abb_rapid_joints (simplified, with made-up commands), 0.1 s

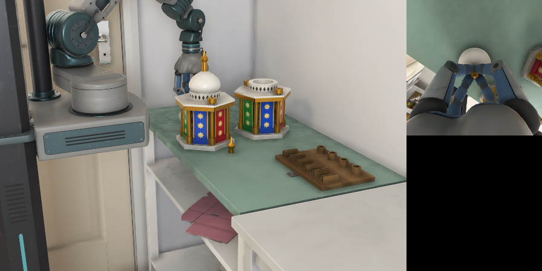R joints -102 80 41 95 0 44 111, 418 323 836, 0 0 -100, 2 -100 0, 10, tips 0 -14 157, 15 0 157, 0 16 157, -14 0 157. Torso joints 592. Base. Camera -173 -1286 1304, 34 88 -33, 93 -37 -1
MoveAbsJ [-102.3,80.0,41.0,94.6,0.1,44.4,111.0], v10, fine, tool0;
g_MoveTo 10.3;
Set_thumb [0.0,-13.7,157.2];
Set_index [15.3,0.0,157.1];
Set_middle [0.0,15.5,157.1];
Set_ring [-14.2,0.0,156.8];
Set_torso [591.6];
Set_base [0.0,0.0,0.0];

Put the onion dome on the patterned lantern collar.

MoveAbsJ [-102.3,79.9,40.3,94.7,0.1,45.0,111.1], v30, fine, tool0;
g_MoveTo 0.0;
Set_thumb [0.0,2.3,148.2];
Set_index [-8.2,0.0,142.6];
Set_middle [0.0,-8.4,143.1];
Set_ring [7.8,0.0,143.3];
Set_base [0.1,0.0,0.0];
